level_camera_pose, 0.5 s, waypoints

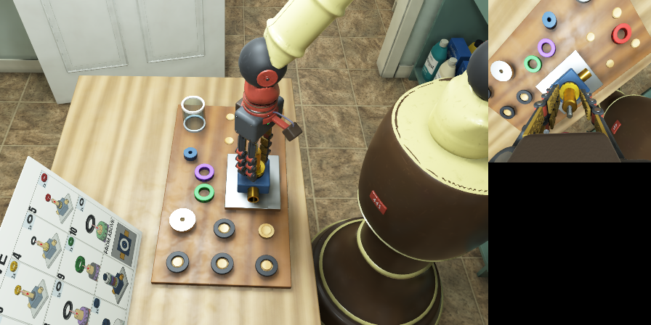R 52 768 577, 1 100 0, 64 -1 77, 43. Camera 864, 3 80 60, 100 -4 0
R513692394501600500564499577043

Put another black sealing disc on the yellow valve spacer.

R513692394501600500564500577061
